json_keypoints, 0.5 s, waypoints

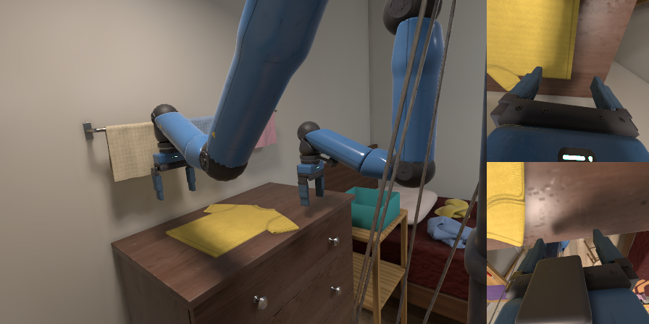R 382 -250 249, 0 0 -100, 4 -100 0, 94. L 617 127 345, 0 0 -100, 10 100 0, 94. Base. Camera -107 534 558, 71 -68 -18, -70 -70 -10
{"right": {"points": [382.0, -250.3, 368.7, 379.6, -193.5, 248.6, 384.2, -307.4, 248.7]}, "left": {"points": [617.4, 126.8, 464.5, 623.1, 183.4, 344.5, 611.7, 70.0, 344.6]}, "base": [0.0, 0.0, 0.000]}

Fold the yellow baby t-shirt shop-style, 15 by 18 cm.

{"right": {"points": [382.1, -222.0, 371.4, 371.1, -175.1, 251.3, 392.9, -269.6, 251.5]}, "left": {"points": [584.9, 127.8, 445.5, 609.0, 170.9, 325.5, 561.3, 84.7, 325.5]}, "base": [-0.2, -0.2, 0.000]}
